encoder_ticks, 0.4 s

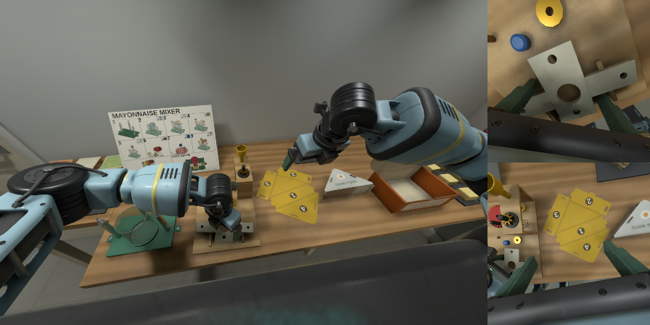R joints 88 56 -67 127 -104 96 61, 415 -236 249, 33 3 -94, 11 -99 1, 109. L joints 88 15 -105 102 -104 75 46, 357 18 28, -1 0 -100, -70 -72 0, 101. Torso joints 511. Base. Head -8 44. Camera 102 -12 580, 71 -10 -69, -14 -99 0
3052,2680,1283,3491,862,3143,2738,109,3049,2223,851,3211,861,2903,2570,101,511,0,0,2048,1956,2549

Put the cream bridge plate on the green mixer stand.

3052,2680,1283,3491,862,3143,2738,109,3049,2223,852,3211,861,2903,2570,75,511,0,0,2048,1957,2548
